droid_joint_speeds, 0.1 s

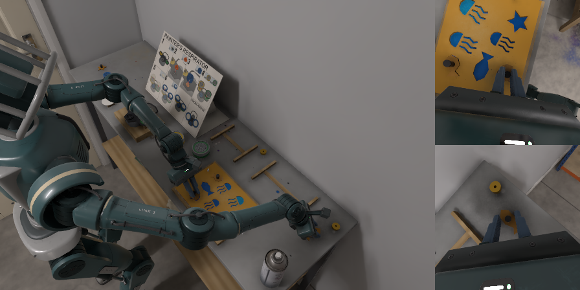R joints 75 49 -95 38 -103 42 35, 638 -592 29, 47 -32 -82, -57 -82 -1, 30. L joints 82 -9 -103 76 -95 48 0, 397 -229 45, 3 -48 -87, -100 -7 0, 12. Torso joints 420. Base. Camera 83 -772 1049, 39 51 -77, 79 -62 0

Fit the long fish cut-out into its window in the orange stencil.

[-0.05, -0.07, 0.03, -0.15, 0.06, -0.04, -0.10, 1.00, -0.04, -0.03, -0.02, -0.07, -0.01, -0.02, -0.03, 1.00, 0.000, 0.000, 0.000, 0.00]
